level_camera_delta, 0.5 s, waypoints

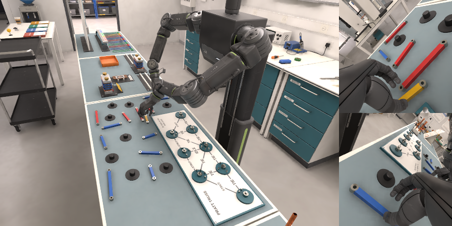R -52 696 1263, 0 100 0, 33 0 -95, 29, tips 13 18 104, 20 60 106, 5 61 105, -9 34 55, -18 33 50. L -116 697 1022, 0 100 0, 96 0 26, 30, tips 13 -18 104, 20 -60 105, 5 -61 105, -8 -34 56, -18 -33 50. Base. Camera 737, 2 55 83, 100 -3 0

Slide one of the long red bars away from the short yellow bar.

R500500500t500500500i500500500m500501500r500500500l500500500 L502528504500501500499t500501500i500500500m500500500r500500500l500501500 B500500500
